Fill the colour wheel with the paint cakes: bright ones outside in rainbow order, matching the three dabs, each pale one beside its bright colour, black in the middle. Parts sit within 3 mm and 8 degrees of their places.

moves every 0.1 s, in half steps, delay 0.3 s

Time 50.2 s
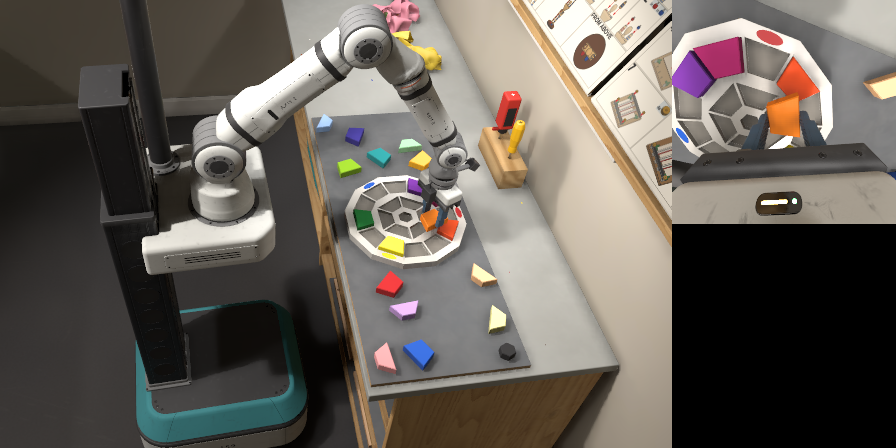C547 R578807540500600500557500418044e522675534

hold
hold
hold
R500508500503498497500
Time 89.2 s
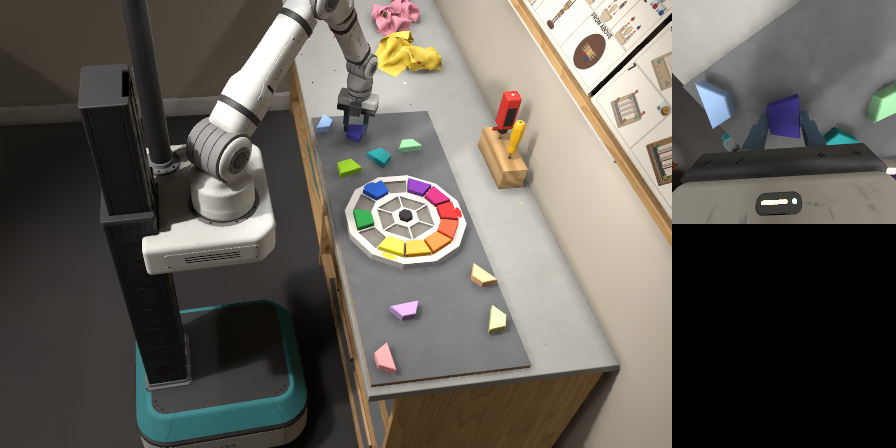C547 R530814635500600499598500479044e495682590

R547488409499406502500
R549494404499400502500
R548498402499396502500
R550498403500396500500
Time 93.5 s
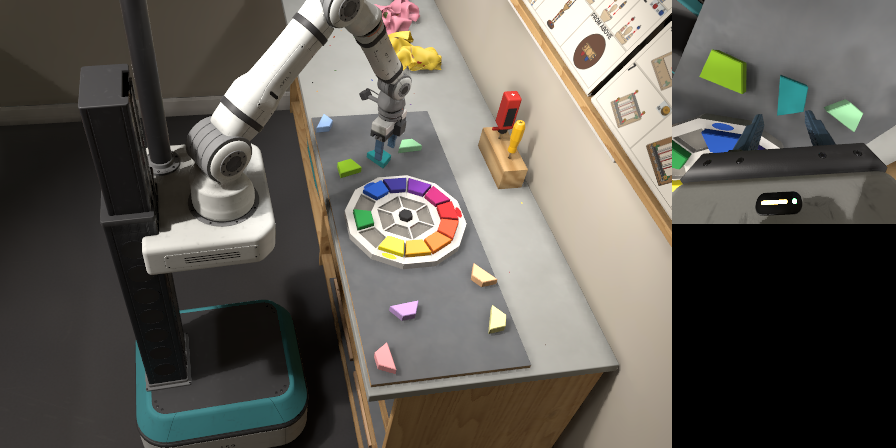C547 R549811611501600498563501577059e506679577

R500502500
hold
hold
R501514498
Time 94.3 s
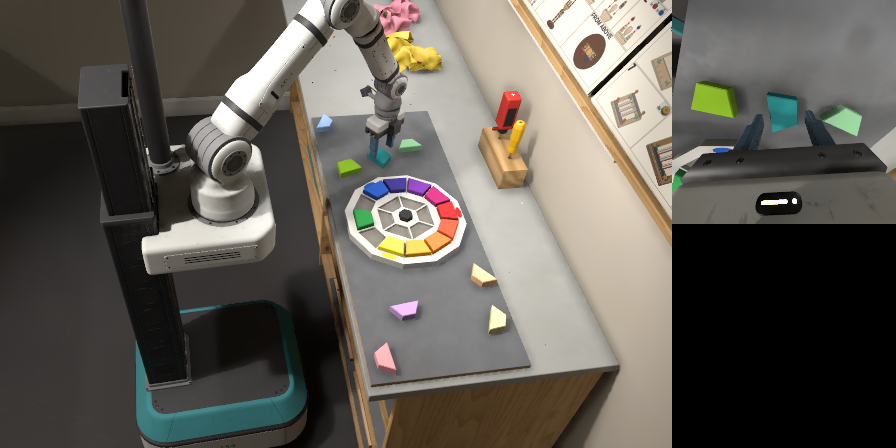C547 R548816614500600499570500572059e508682579

R500506500500500500460
R500502500500500500460
R500500500500500500460
R498500499500500500490
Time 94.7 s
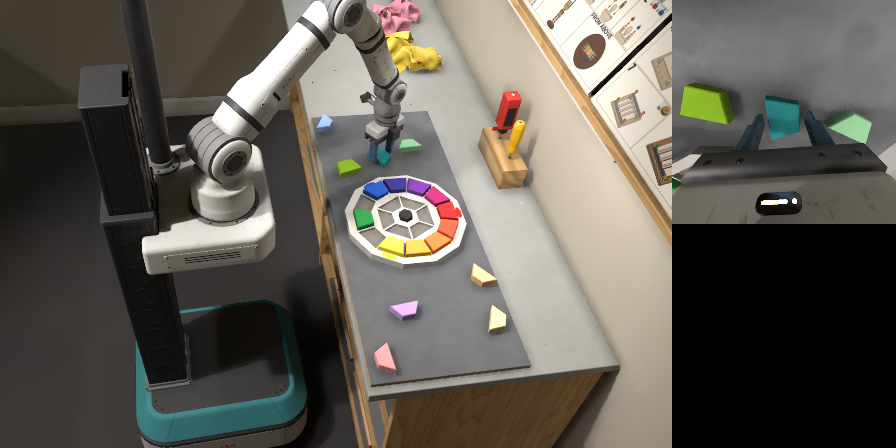C547 R548820614500600499570500572049e509684580

R498500499500500500490
R500500500500500500490
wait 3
R498480499
R498462496500502500500
R494446479500514500500
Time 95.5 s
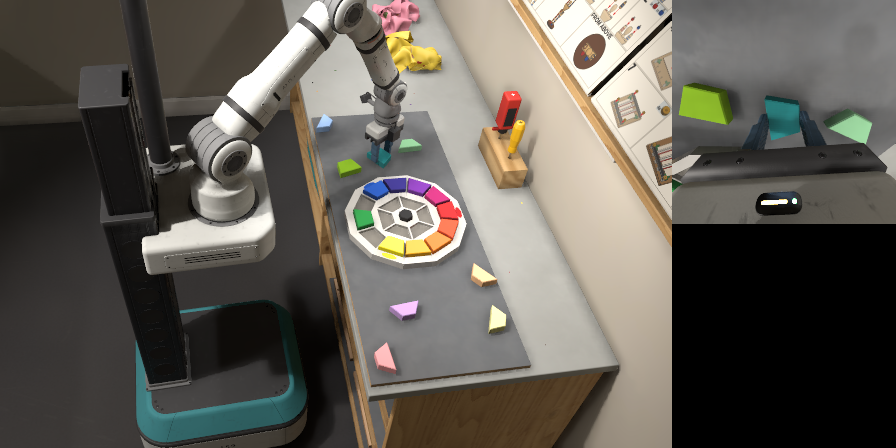C547 R548820614500600499570500572044e509684580

R488446453498530499500
R480456416498554499500
R472470389500572500500
R468486369500584500500
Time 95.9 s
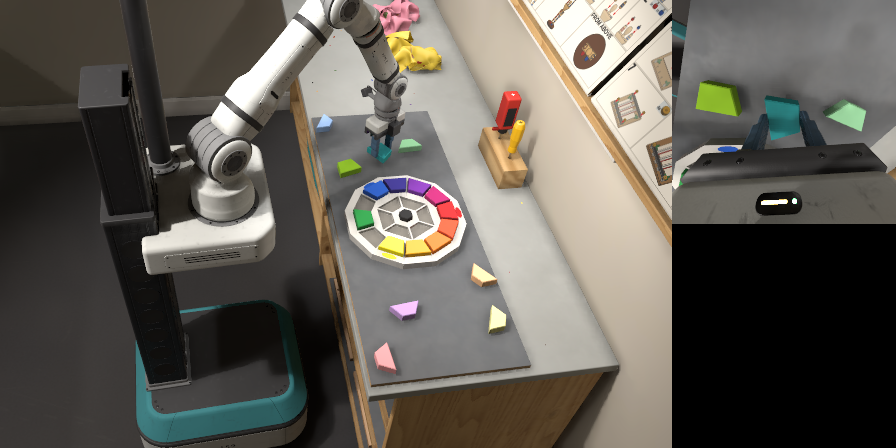C547 R547811610501600499577500564044e505676575

R468494363500588500500
R468500366498586499500
R470502379497578500500
R476506405499562502500
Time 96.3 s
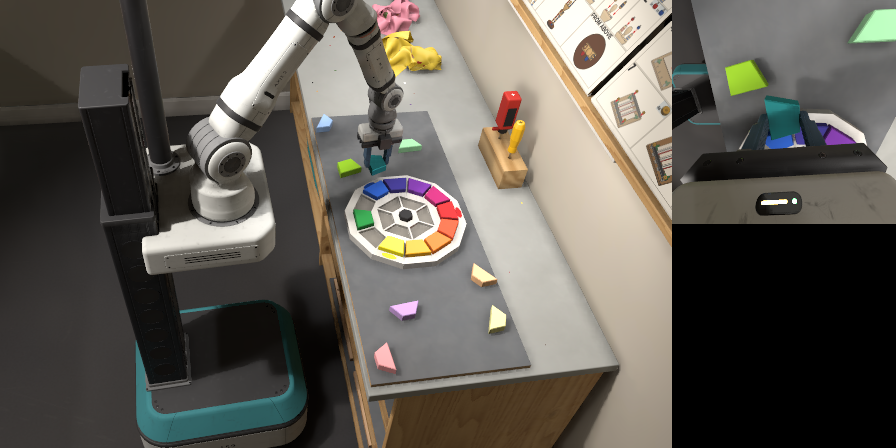C547 R541807585501600500599499515044e503667561

R484510436500542500500
R492510464498524499500
R497508485
hold
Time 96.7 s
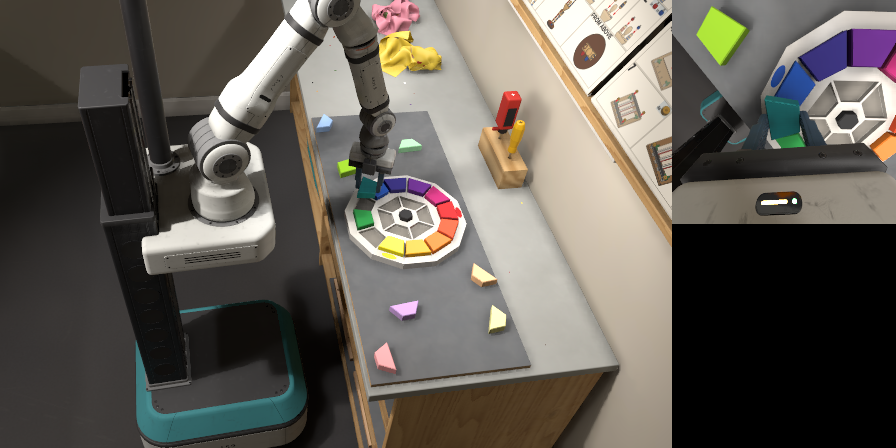C547 R537808565500600500595500470044e504663551

R500502500500500500500
hold
hold
hold
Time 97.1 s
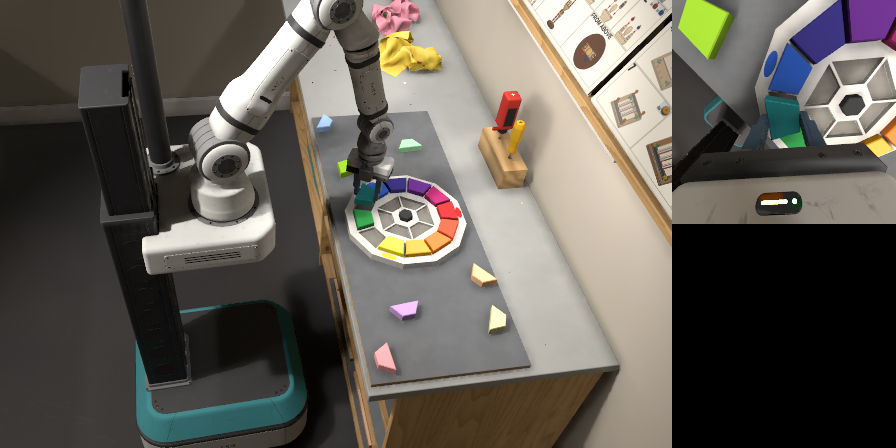C547 R536809563501600499594499466044e505664551

R500514497
R500528497
R500534497
R500528500500500500510
R498518499500500500506
R500510500
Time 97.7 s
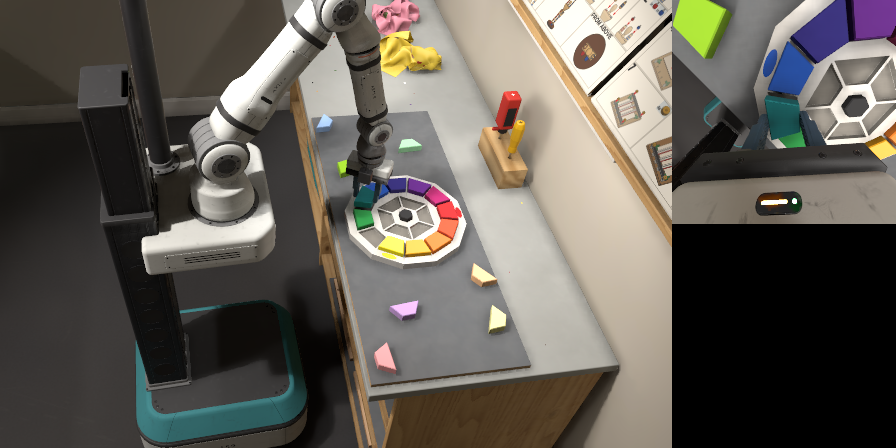C547 R536813563501600499594499466044e509667552

R500504500
hold
hold
R500500500
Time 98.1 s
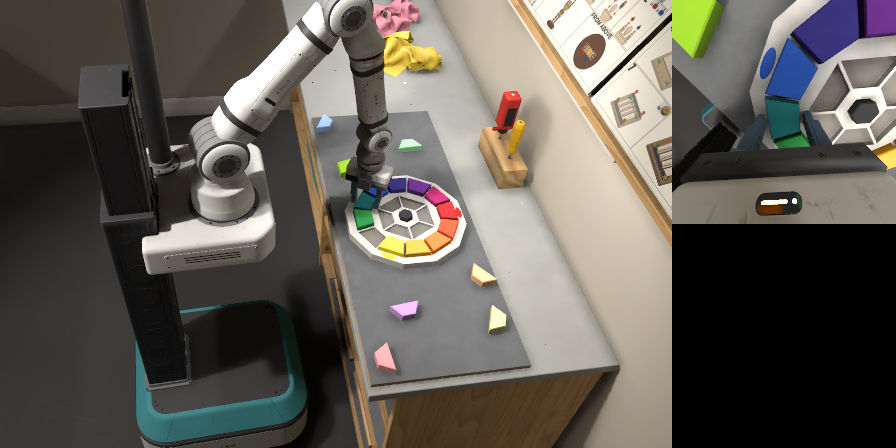C547 R536817563501600499594499466050e511669553

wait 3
R500484500
R497468503
R493464520
R485472542
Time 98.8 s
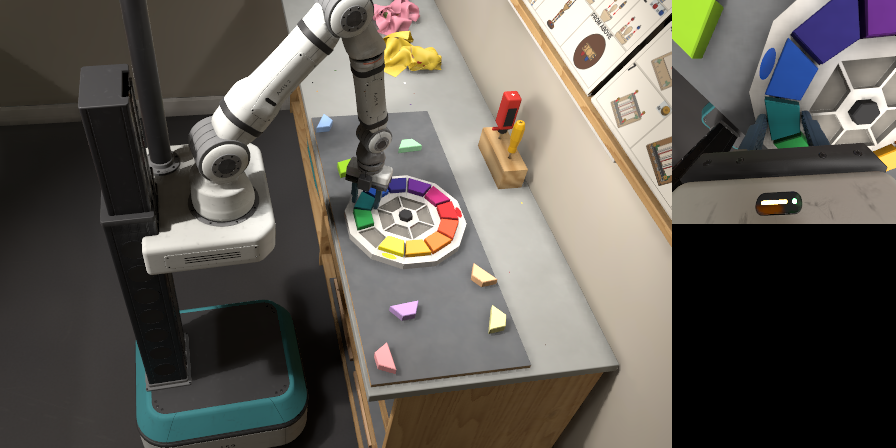C547 R536816563500600499594499466050e510668553

R477484575
R467490602500498500500
R460496619
R458500625500496500500
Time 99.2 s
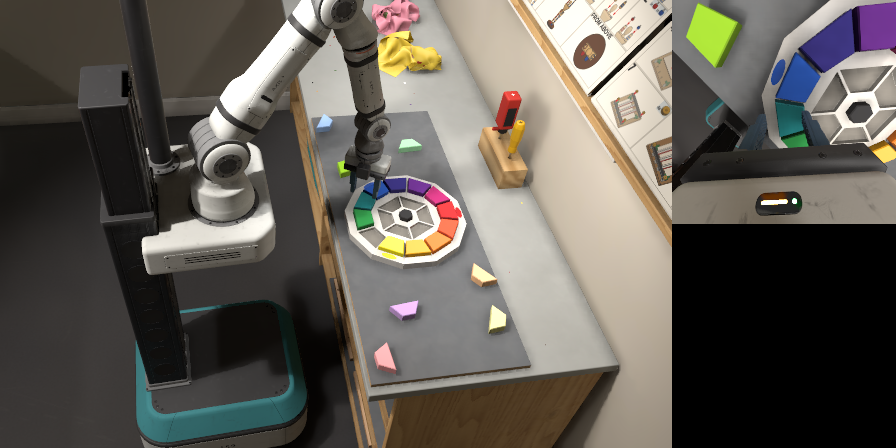C547 R534810571501600499594499466050e504665556

R458502628
R457502629502498501500
R455502631502498501500
R457502629502496501500
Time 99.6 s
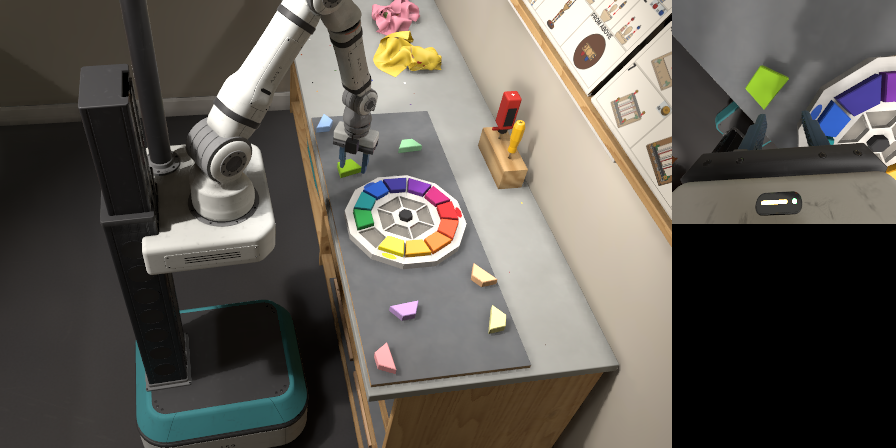C547 R525810595501600498595498468050e496666570

R458504631
R459504629502498501500
R460504622502498501500
R462506610
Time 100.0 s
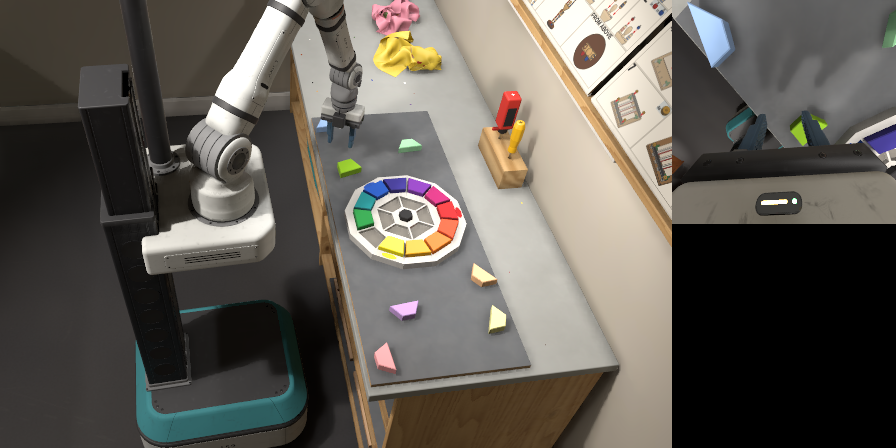C547 R517810622501600498595499470050e489671584

R471510586500498500500
R480514560
R491514532503498500500
R497510513
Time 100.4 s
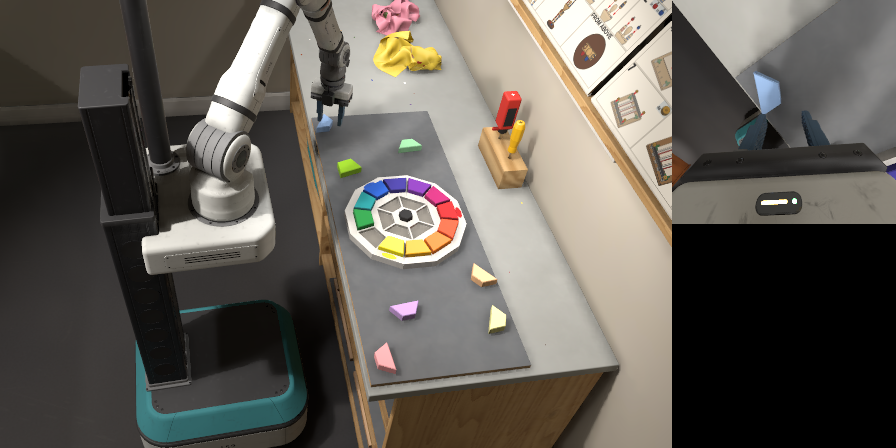C547 R509811644500600498596499471050e483679595

hold
R500502500500500500500
hold
R500500500
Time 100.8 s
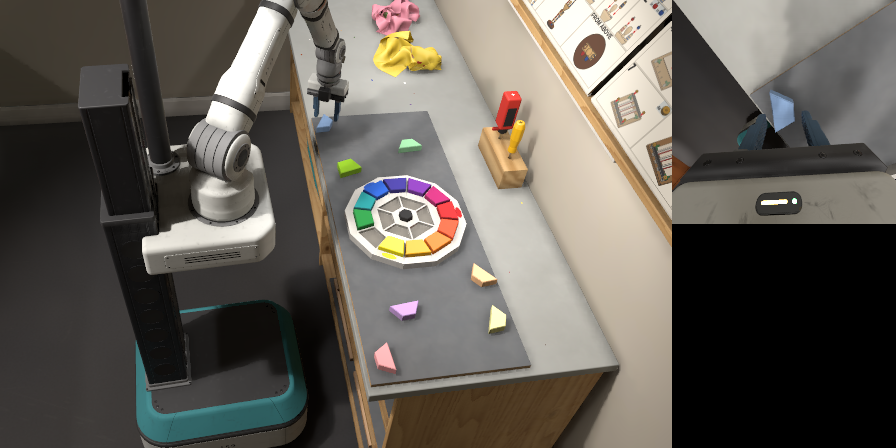C547 R508813648501600499596499472050e482681597

hold
R498506499
R498520499
R498528499
R500526500
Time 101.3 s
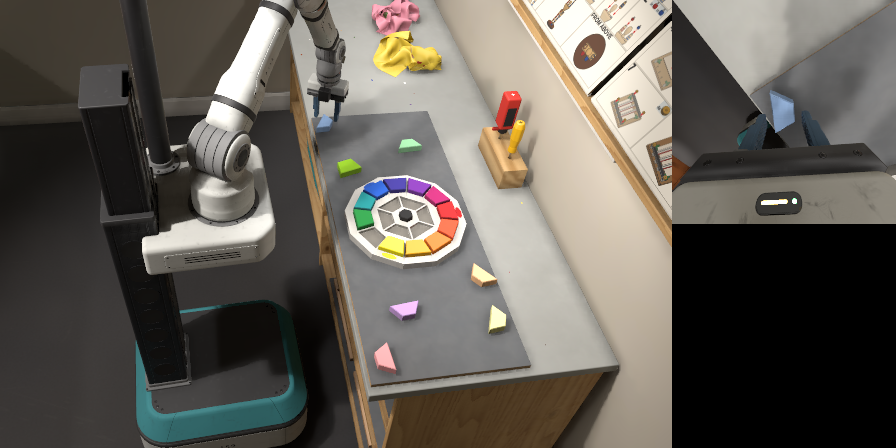C547 R508814648501600499596499472050e482682598

R500518500500500500460
R500510500500500500460
R500504500500500500460
hold
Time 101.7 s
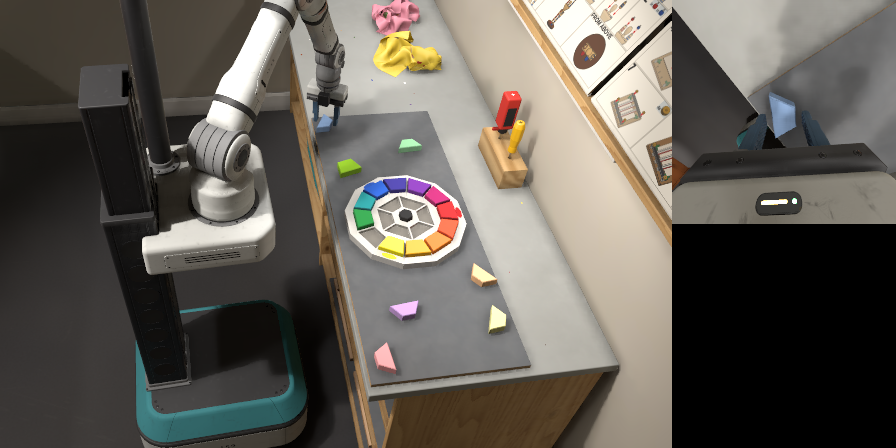C547 R508819648500600499596499472050e483685600

R500500500500500500460
hold
hold
hold
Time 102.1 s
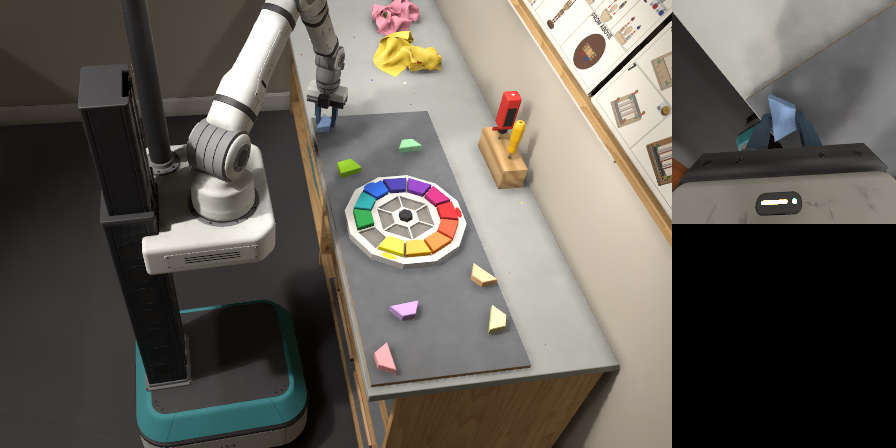C547 R508820648500600499596499472034e484685600

hold
R498482499
R500462497
R509448484500504500500
R520448465500508500500
R538460435500512500500
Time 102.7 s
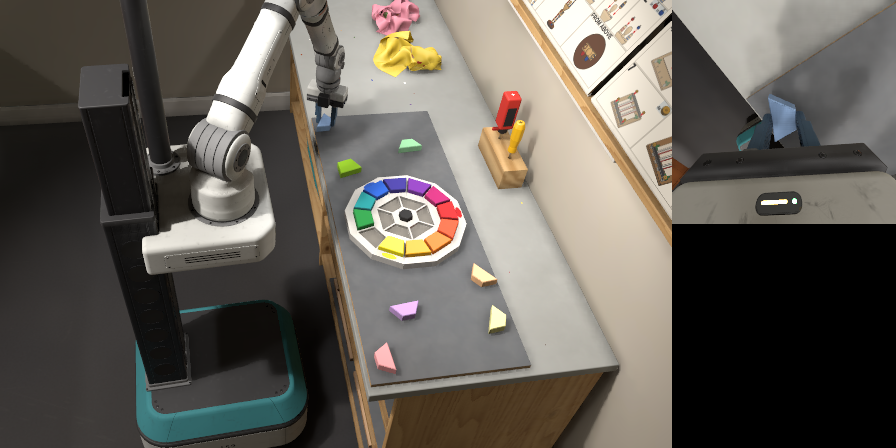C547 R508818648500600499596499472034e483685600

R549474410500516500500
R556488395500520500500
R559494392500522500500
R560496391498522499500
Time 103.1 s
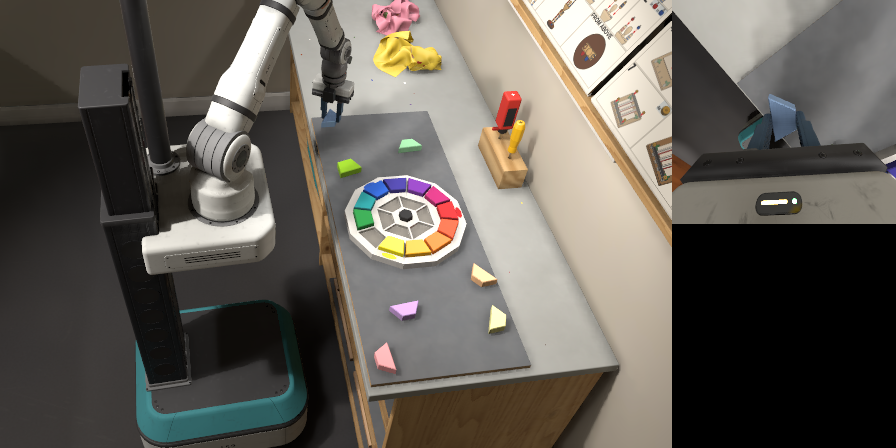C547 R514808636500600499593499464034e486674589

R562498389498522499500
R562498389498522499500
R560498388500522500500
R560496388500522500500
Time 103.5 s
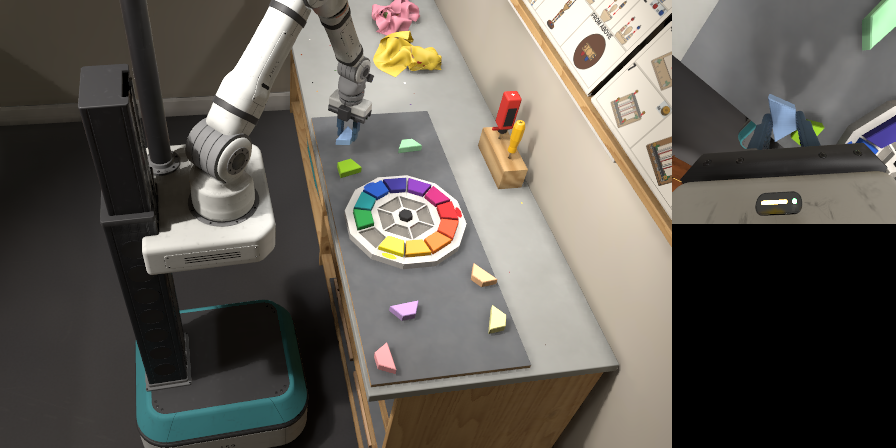C547 R526807614500600499587499451034e493670578

R562498389498522499500
R563498391498522499500
R560498391498522499500
R558500394498522499500
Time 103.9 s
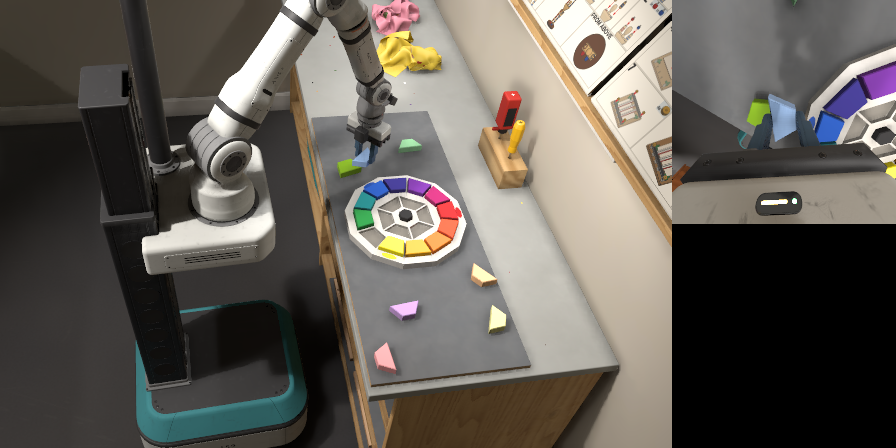C547 R539807591500600500578500438034e501667565

R553502406498520499500
R542508428500514500500
R529510451500510500500
R515510473
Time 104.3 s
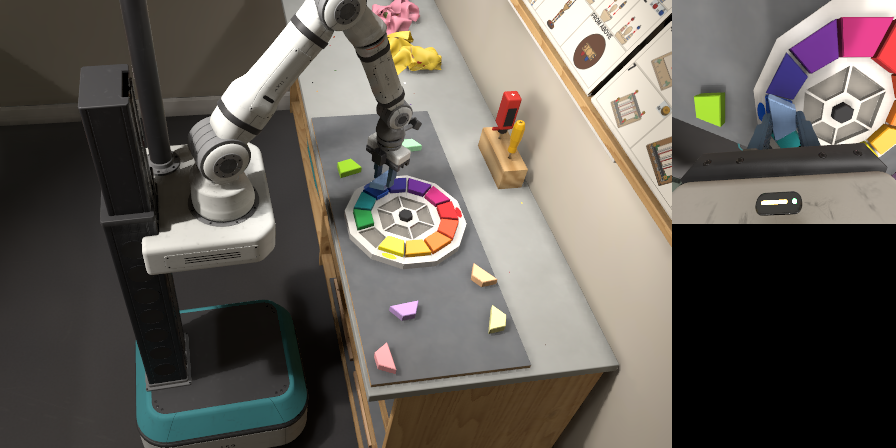C547 R549807572501600499569499428034e507667555

R508508488
hold
hold
hold
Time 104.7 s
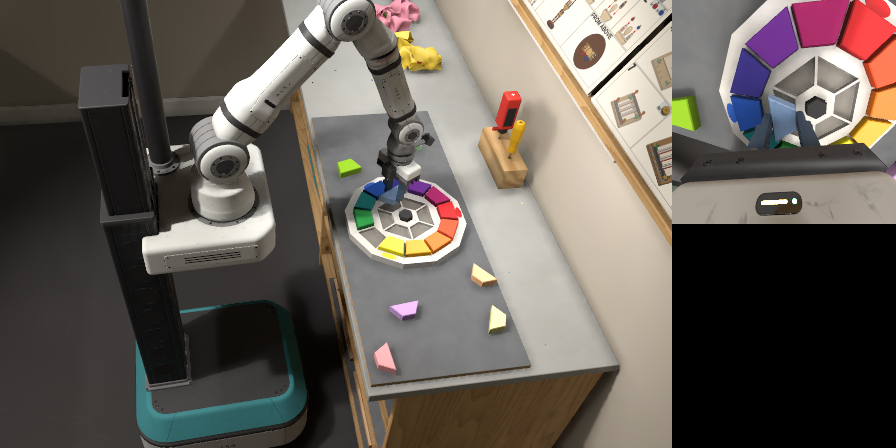C547 R554809563500600499565499424034e512669549

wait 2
R500514500
R500528500
R500534500
R500528500500502500510
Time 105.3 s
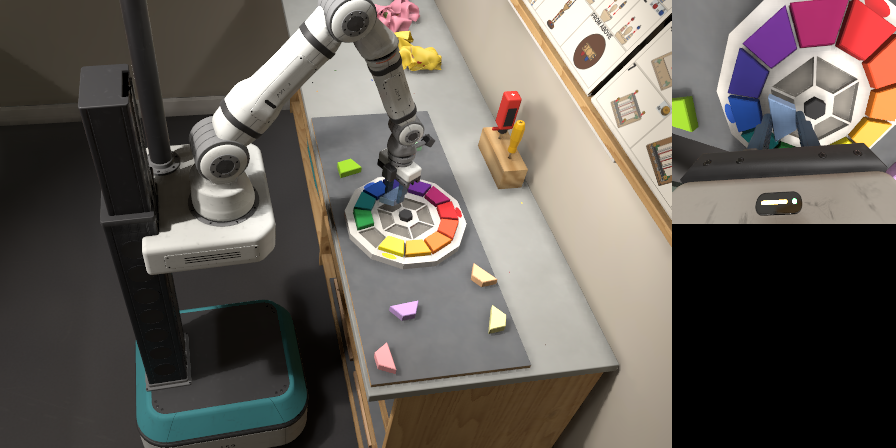C547 R555809563501600499565499424034e512669549

R500518500500502500507
R498512499
hold
hold
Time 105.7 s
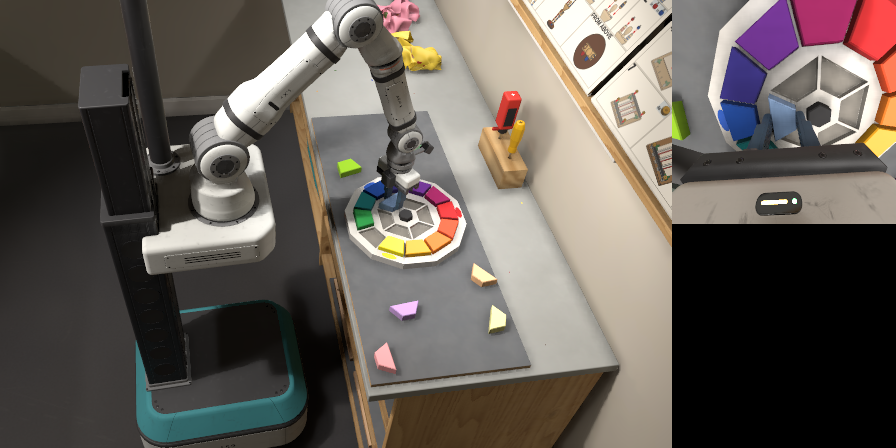C547 R555816563500600499564499423036e516673550

hold
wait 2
R500482500
R497468503
R487464518498502499500
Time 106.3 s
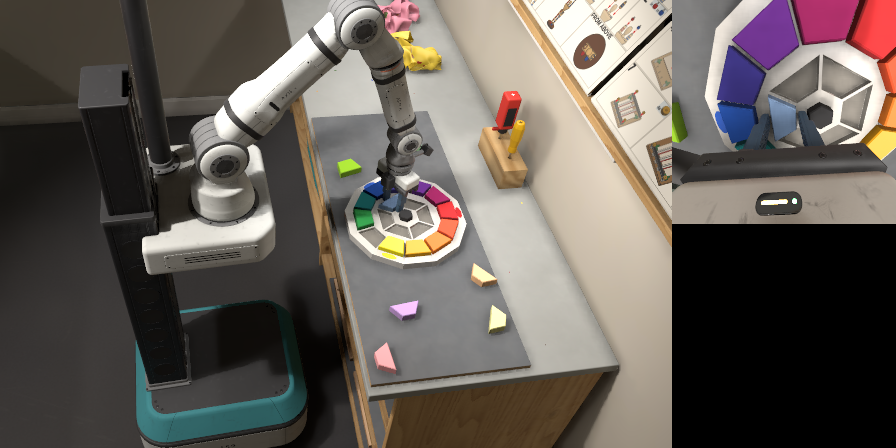C547 R554817563500600499564499423041e517674550

R471474536500506500518
R452484562500510500500
R433490580500514500500
R422496596500516500500
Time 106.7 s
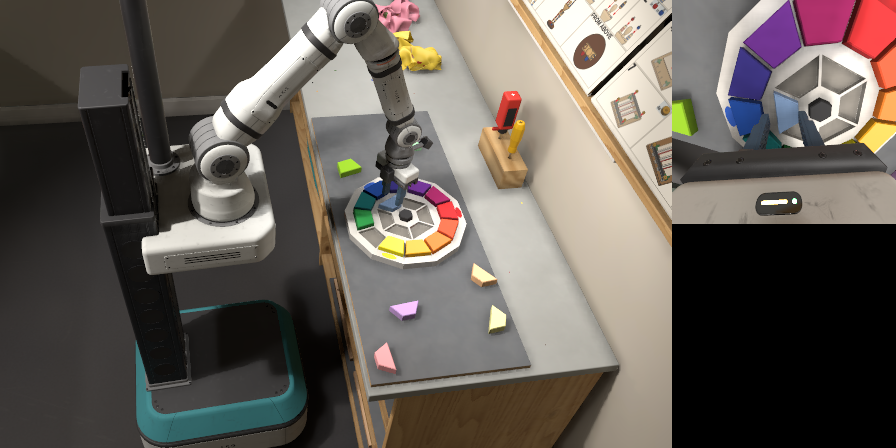C547 R552811566501600499563499422041e512669551

R418500601500518500500
R422504599500518500500
R428506589500516500500
R444512571502512501500
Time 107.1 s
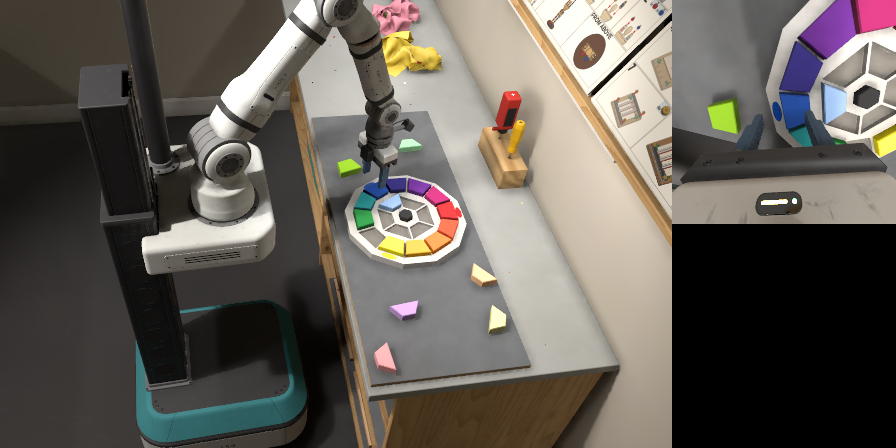C547 R537810585501600499554498416059e503667563

R461516548502508501500
R481516525
R491512511
hold
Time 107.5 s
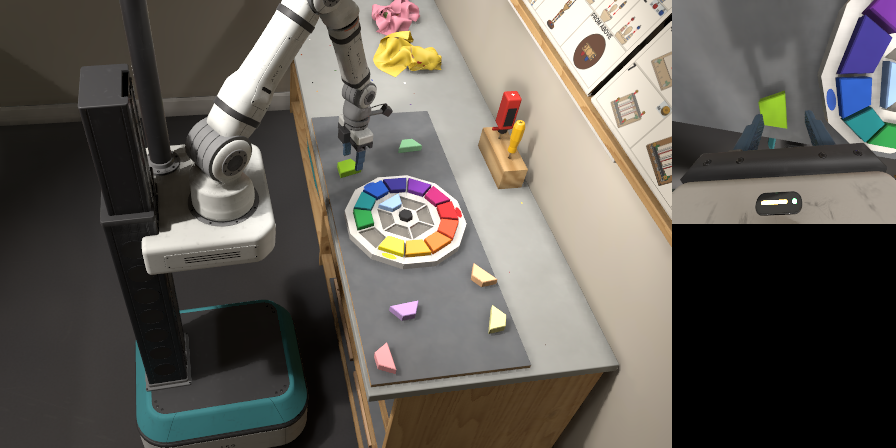C547 R526812599501600499546498411059e497669573

hold
hold
R502516501500502500500
R500530503
